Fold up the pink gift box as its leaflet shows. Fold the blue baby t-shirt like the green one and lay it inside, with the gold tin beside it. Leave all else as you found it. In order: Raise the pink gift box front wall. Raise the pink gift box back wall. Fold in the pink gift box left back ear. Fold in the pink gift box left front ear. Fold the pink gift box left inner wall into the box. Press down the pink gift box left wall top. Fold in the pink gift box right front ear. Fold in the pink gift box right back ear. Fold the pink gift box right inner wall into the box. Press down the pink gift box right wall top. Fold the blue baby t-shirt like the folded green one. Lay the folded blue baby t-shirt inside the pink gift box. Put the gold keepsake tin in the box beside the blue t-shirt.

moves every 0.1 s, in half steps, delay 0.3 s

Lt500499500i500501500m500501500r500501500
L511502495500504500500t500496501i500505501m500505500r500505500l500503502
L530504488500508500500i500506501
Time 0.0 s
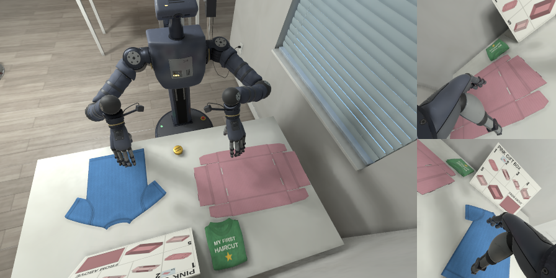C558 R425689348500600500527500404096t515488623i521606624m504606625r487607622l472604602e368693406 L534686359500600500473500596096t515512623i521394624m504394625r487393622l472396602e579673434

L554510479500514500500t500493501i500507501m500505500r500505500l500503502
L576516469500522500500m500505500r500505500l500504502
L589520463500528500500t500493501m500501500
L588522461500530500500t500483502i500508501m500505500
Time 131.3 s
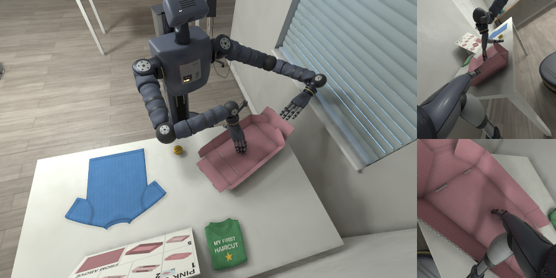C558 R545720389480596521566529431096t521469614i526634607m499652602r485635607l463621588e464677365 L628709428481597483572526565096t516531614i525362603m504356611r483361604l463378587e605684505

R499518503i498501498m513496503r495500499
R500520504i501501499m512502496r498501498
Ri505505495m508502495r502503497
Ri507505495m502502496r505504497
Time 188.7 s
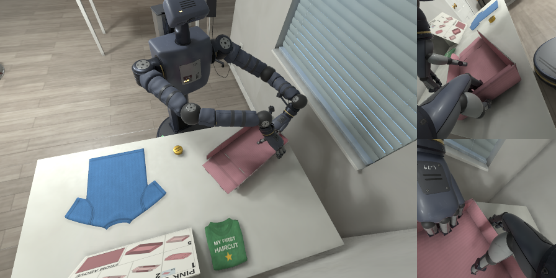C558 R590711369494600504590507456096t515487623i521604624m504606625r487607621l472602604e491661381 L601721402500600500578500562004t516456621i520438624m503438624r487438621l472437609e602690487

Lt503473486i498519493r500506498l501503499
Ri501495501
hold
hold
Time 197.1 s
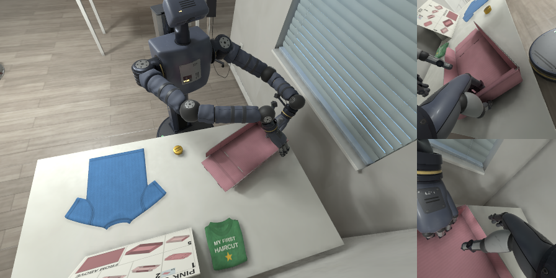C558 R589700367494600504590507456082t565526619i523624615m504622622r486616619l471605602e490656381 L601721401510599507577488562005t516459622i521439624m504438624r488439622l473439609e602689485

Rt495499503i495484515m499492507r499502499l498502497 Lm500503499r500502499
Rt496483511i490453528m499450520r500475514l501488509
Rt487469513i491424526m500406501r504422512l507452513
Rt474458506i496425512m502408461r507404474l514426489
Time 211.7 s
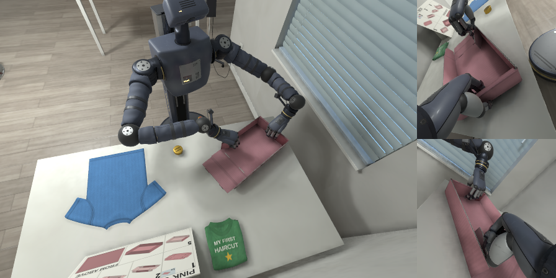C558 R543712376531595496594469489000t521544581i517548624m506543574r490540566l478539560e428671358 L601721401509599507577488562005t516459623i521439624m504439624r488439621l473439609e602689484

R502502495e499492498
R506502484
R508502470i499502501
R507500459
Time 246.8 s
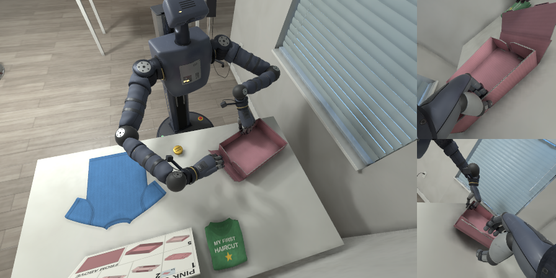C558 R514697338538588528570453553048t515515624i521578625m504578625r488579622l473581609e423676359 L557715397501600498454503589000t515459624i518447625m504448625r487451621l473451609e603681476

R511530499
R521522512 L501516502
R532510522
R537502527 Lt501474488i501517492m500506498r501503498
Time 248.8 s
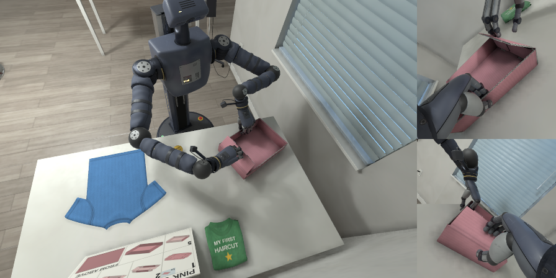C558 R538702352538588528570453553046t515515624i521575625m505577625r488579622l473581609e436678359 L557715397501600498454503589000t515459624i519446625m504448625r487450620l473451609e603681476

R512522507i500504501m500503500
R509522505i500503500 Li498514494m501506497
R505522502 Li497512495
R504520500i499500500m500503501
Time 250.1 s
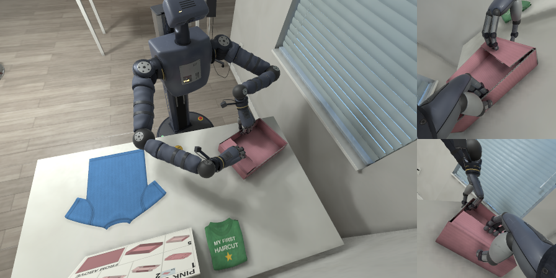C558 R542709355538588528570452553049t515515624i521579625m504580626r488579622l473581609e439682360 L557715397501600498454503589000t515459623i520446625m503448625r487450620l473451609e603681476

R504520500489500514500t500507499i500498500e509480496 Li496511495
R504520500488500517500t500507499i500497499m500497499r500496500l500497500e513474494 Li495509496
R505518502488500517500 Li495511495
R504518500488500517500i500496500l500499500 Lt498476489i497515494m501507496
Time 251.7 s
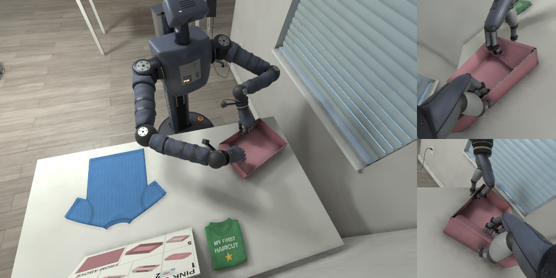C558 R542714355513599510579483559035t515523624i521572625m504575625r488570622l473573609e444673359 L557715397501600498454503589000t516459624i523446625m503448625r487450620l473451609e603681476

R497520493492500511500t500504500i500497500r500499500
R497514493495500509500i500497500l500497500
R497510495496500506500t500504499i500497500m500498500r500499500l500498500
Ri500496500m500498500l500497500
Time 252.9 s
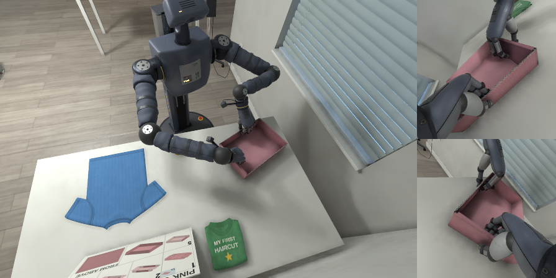C558 R541719355500600500580500560024t515529623i521568625m504569624r488568622l472567609e449670359 L557715397501600498454503589000t516459624i523446625m503448625r487450620l473451609e603681476

R498514496t501514496i500490498m500495499l500498500 L501506502t501502500i505498501m499499500r500499500l500498500
R497514495t501514496m500495499r500497499 L500502500t500503500i502497500m499497500r500497500l500497500
Rt501515495i499490498 L500498500t500503500i501497500m499496500r500495500l500495500
R495514494t501517495i499489498 Lt499508500i501493499m499490500r499490501l499488500
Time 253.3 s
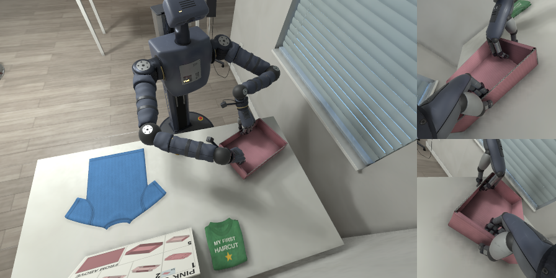C558 R541720355500600500580500560023t516530623i521568625m504569625r488567622l472567609e449670359 L557715397501600498454502589000t516460624i522445625m504447626r487450621l473451609e603681476

R493512494m500495499 Lt499516500i500484499m500487499r500481501l499483501
R492512493t501518494i500488497 L501498497i498486500m501486500l499482501
R494512492t502519493i500487496 L501494497i498491501m501490500
R492510493 L499486498t500504500i498498500r500496500l501493500
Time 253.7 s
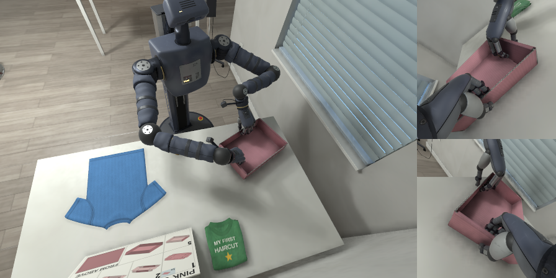C558 R541720355501600500580499561022t516531623i521567625m504568625r488567621l472565609e448670359 L557715397501600499454502589011t516465624i524439625m503440626r487442621l472442609e603681476

Rt502521493i499486496m501494498 L499478498r500498500
R495510494 L499468498
Rt502522492i499485496m500493498r500497499 L499460498
L501456497
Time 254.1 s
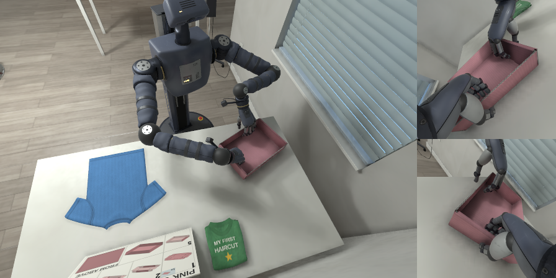C558 R541720354501600500580499561020t516532623i521567625m504568625r488567621l472565609e448670359 L557713397501600499454502589035t515477624i522427626m504428625r487428621l472427610e603680476

Rt502524490i500484495 L501460497
L502468499
Rt502526489i499483494m501492497 L500482500
hold
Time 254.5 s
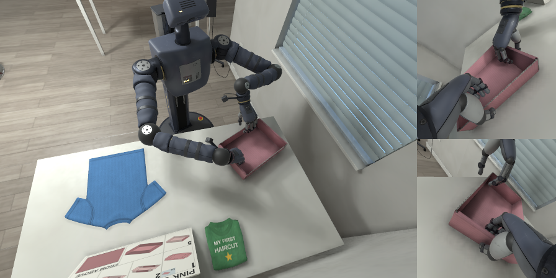C558 R540720354501600500580499561020t516532623i521567625m504567625r488566621l472565609e448670359 L557704397501600498454502589036t515478624i521427625m504427625r487427621l473426609e603677474

Rt502527488i499482494r500496499
Rt503528487m500491497 L501500497
hold
Rt503530487i499480494
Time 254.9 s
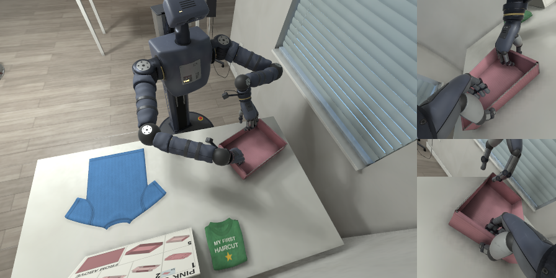C558 R540720354501600500580499561019t516532623i520567625m504567624r488566621l472565609e448670359 L557700397501600499454502589036t515478624i521427625m504427625r487427621l473426609e603675473

Rt503531486 L499502498
R496508495
R496506495t503532485i500479493m501490497
R498504496
R499502498
R499500498
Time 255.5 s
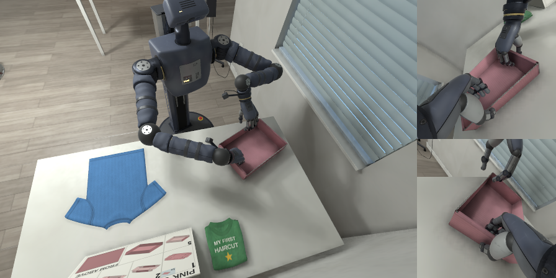C558 R540720354501600500580499561019t515533623i520567625m504567624r487566621l472565609e448670359 L557700397501600499454502589036t515478624i521427625m504427625r487427621l473426609e603675472

R499498498
hold
R500498500
hold
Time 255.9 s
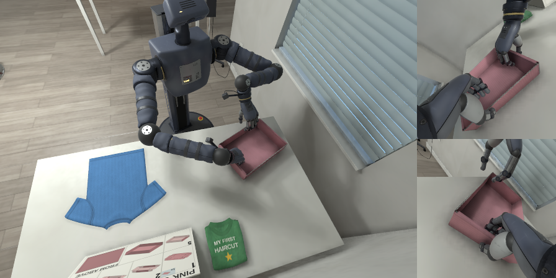C558 R540719354500600500580500560019t516533623i522566625m505567625r488566621l472565609e448670359 L557701397501600499454502589036t515478624i521427625m504427625r487427621l473426609e603675472

hold
R497500499
Rr501496499
R497500499t504534484i498478492m500489496l500496500
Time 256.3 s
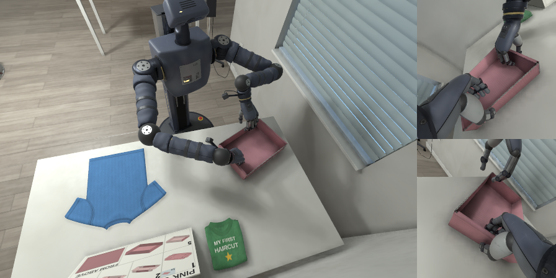C558 R540719354500600500580500560017t516533623i522565625m505566625r488565621l472565609e448670359 L557700397501600499454502589036t515478624i521427625m504427625r487427621l473426609e603675472

hold
hold
hold
Ri501479492m500490497r500497500l500498500
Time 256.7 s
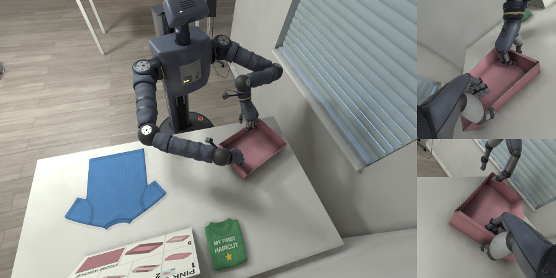C558 R540719353500600500580500560015t516534623i521564625m505565624r488564621l472565609e447670359 L557700397501600499454502589036t515478624i521427625m504427625r487427621l473426609e603675472

R500500500
Rt504526487i500479492m500490497l500498500
Rt503527486r500498499l500498500
R498498501
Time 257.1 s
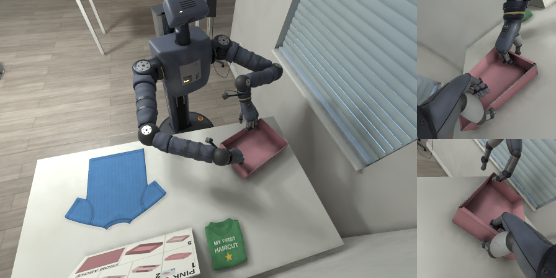C558 R540719353500600500580500560004t515542621i520560624m504561623r488562620l472561609e447670359 L557701397501600499454502589036t515478624i521427625m504427625r487427621l473426609e603675472

Rt503529485i497479491r500498500l500498500
Rl501497499
hold
hold
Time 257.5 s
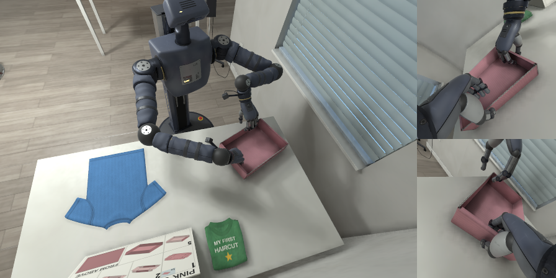C558 R540719354500600500580500560003t516540622i522559624m504559624r488560620l472559610e447670359 L557701397501600499454502589036t515478624i521427625m504427625r487427621l473426609e603675472

R500502500t505524488i503483493m501493497r500498500
Rt504520491i503485494m501494498r499499500l500499500
R500502500t504517493i503487495m501495498l499500500
R500502500t502515494m500496498
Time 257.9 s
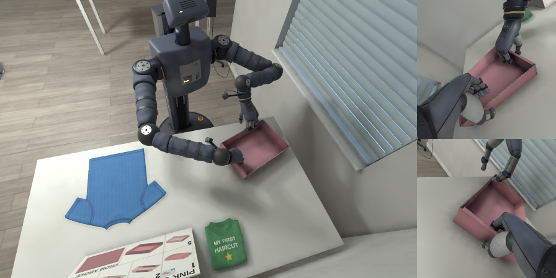C558 R540719354500600500580500560003t514540622i517558624m504559624r488559621l472557609e447670359 L557701397501600499454502589036t515478624i521427625m504427625r487427621l473426609e603675472

R500504500t502514495i501488496
Rt501513495i500489496m500497499l501499500
R500504500i500490496m500498499
Rt501512495
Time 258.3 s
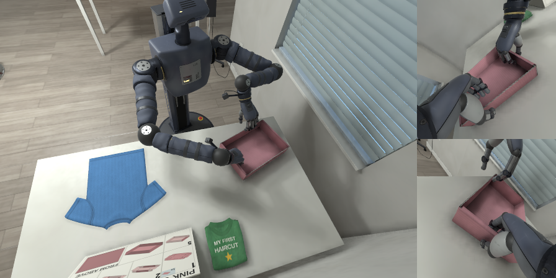C558 R540720353500600500580500560004t516539623i521559625m504559624r487559621l472557609e447670359 L557701397501600499454502589036t515478624i521427625m504427625r487427621l473426609e603675472

R498506501t500512496i499490497
Rt500511496
hold
hold
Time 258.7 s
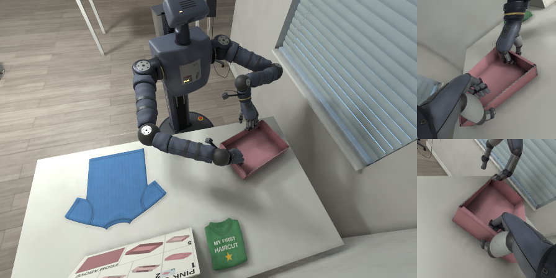C558 R540720353500600500580500560004t516539623i522559625m504559624r487558621l473557609e447670359 L557700397501600499454502589036t515478624i521427625m504427625r487427621l473426609e603675472

hold
Lt515493501i501488501m500495501r500499500
Lt539475493i502470498m500474503r500487502l498496500
Lt551455478i504448486m500449497r498462498l495485498
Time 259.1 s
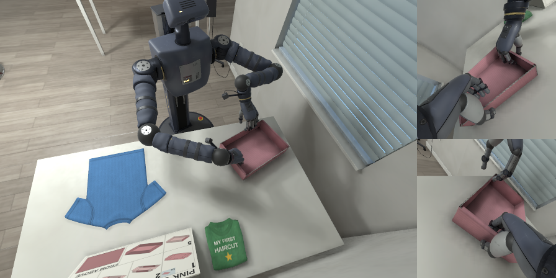C558 R540720353500600500580500560005t516539623i521558625m504559624r487558621l472557609e447670359 L557700397501600499454502589036t515478624i521427625m504427625r487427621l473426609e603675472

Lt537441462i505444473m501436483r496445488l491468489
Lt504438455i503463478m501450478r496445476l490461480
Lt486457467i501485488
Lt488481486i500495495m500489491r499490492l497486490
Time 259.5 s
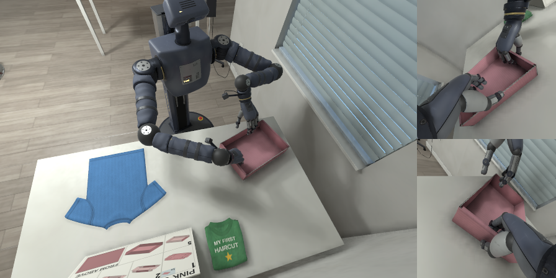C558 R540720353500600500580500560005t516539623i521558625m504559624r487558621l472557609e447670359 L557701397501600499454502589045t562448613i524387619m504390627r486402623l470416609e603675472

Lt495499501i497507507m500501501r500502501l499494494
Lt498515510i491537524m499537518r501522514l500504503
Lt490529514i491571527m500587507r504571512l505540515
Lt478541509i495579515m502595471r507593477l513574498
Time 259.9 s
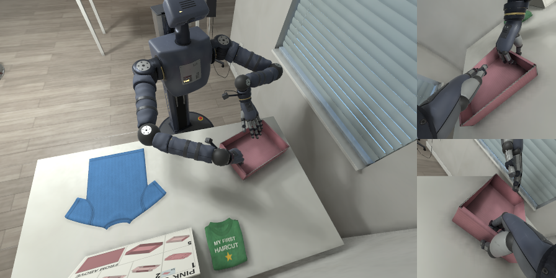C558 R540720353500600500580500560005t516539623i521558625m504559624r487558621l472557609e447670359 L557700397501600499454502589027t559397574i526360601m504351606r483360602l461381590e603675472

Lt468542498i499553502m502565453r506573451l515571469
Lt474532493r504530453l505541457
Lt486517494i500507498l504510472
Lt495505497m500501494r500500493l504500493
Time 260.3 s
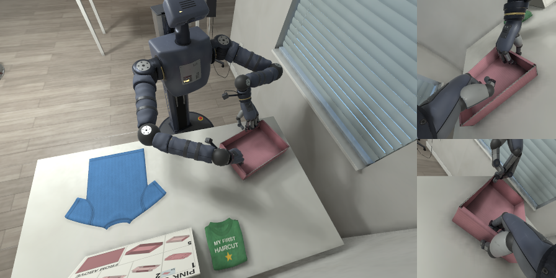C558 R540720353500600500580500560005t516539623i521558625m504559624r487558621l472557609e447670359 L557700397501600499454502589000t543430588i516435628m505447602r488447602l473438599e603675472

L499500498t497503498i501505498m500500496l502500497
Rt500510497i500489496m500498500l501499500 L491498491497502499500i500504499
L479494483492504497500t498502499e493496481
L464490470486508493500i500501500e490494469
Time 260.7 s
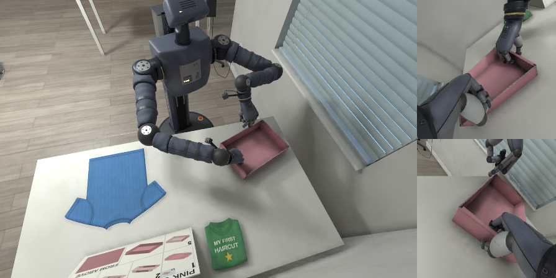C558 R540720353500600500580500560005t516539623i521558625m504559624r487558621l472557609e447670359 L557700397501600499454502589000t523453581i517449625m506457577r490460567l477462562e603675472

L454490462481510491500
L450492459478512490500
L451496461481512491500
L455498459481512493500
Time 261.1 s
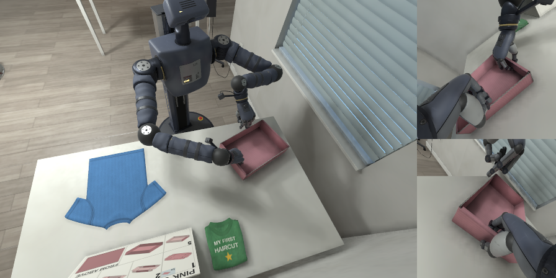C558 R540720354500600500580500560005t516538623i521558625m504558625r487558621l473556609e447670359 L552699392504600491458510590000t521456580i517452625m506457575r490460566l478462560e602674469

L456502459482512495500
L460506461484514494500
L462508465484514494500
L468510469485512496500e486510484
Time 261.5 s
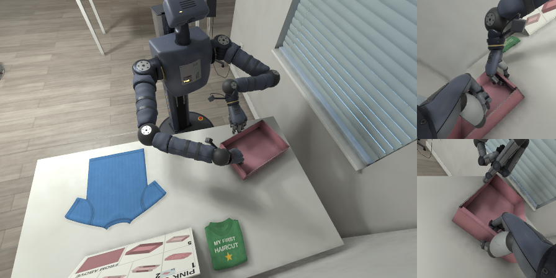C558 R540720354500600500580500560005t516538623i521558625m504558625r487558621l473556609e447670359 L542698383508597476467525591000t521456580i517452625m506457575r490460566l478462560e597676460

L476512472485512496500
L485512478
Rt501512496l499499500 L488512484
L491514486
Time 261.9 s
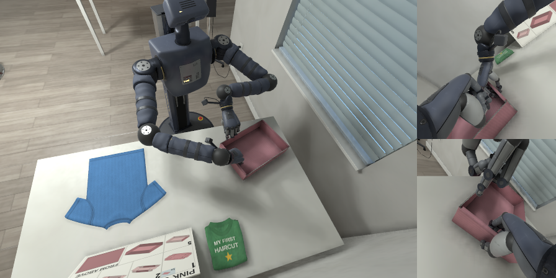C558 R540720354500600500580500560005t516538623i521558625m504558625r487558621l473556609e447670359 L534700375509593465477536590000t521456580i517452625m506457575r490460566l478462560e593679455

L494516487
L498514492
L500510496
hold
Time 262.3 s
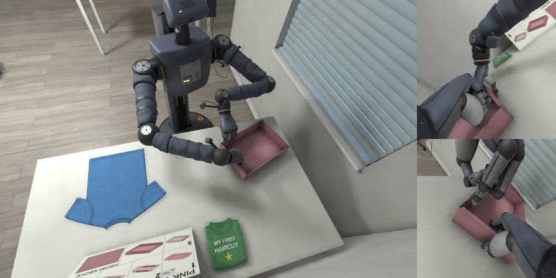C558 R540720353500600500580500560005t516539623i521558625m504559625r487558621l472556609e447670359 L532702372509592462479539590000t521456580i517452625m506457575r490460566l478462560e591681453

hold
hold
L500504500
L497514499
Rt500511496i499489496l501499500 L497520499
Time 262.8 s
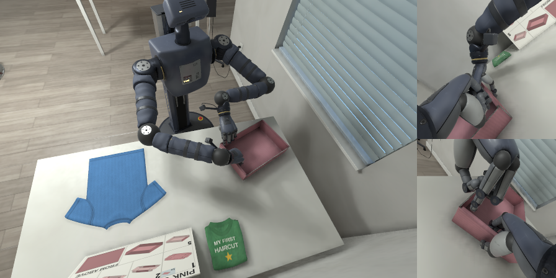C558 R540720353500600500580500560005t516539623i521558625m504558625r487558621l472556609e447670359 L531704371509592462479539590000t521456580i517452625m506457575r490460566l478462560e591682453

L497520499
L500520500
R500506500 L499526498
L499530498
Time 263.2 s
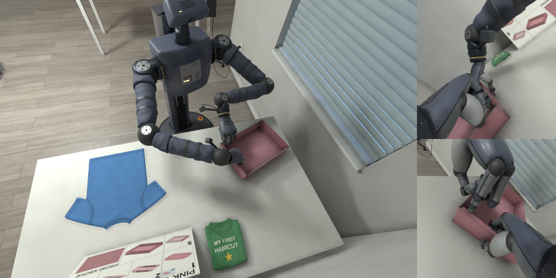C558 R540720354500600500580500560005t516539623i521558625m504559625r487558621l472556610e447670359 L531706371509592462479539589000t521456580i517452625m506457575r490460566l478462560e590684453

L501532497
L501534497
L503536496
hold
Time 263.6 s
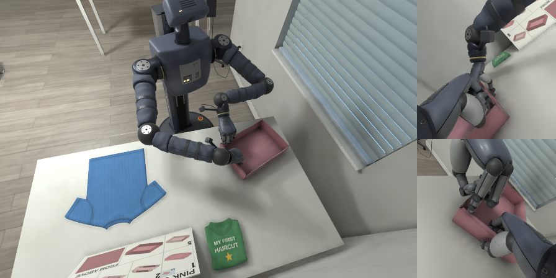C558 R540720354500600500580500560005t515538623i521558625m504558625r487558621l473556610e447670359 L531707371509591460479541589000t521456580i517451625m506457575r490460566l478462560e590685454

L504538498i500502499
hold
hold
L505540496i500501500
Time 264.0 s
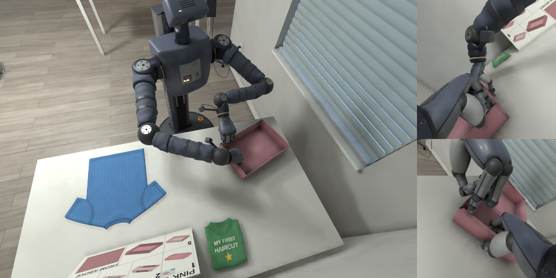C558 R539720354500600499580500560005t515538623i521558625m504559625r487558621l473556610e447670359 L531707371509591459479542588000t521456580i517451625m506457575r490460566l478462560e590685454

Li501504499
Li501505499
L505538496
hold
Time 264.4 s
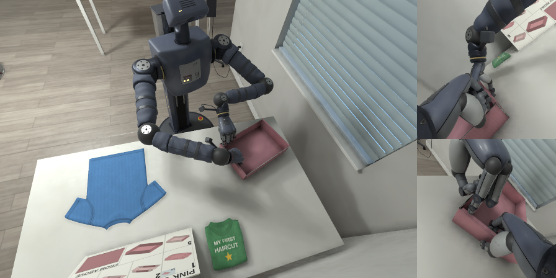C558 R539720354500600499580500560005t515538623i521558625m504559625r487558621l473556610e447670359 L530707371508591459479542588000t521456580i517450625m506457575r490460566l478462560e590686454

Li501505498
Rt502512496l501499499
Li501506498
L503540496
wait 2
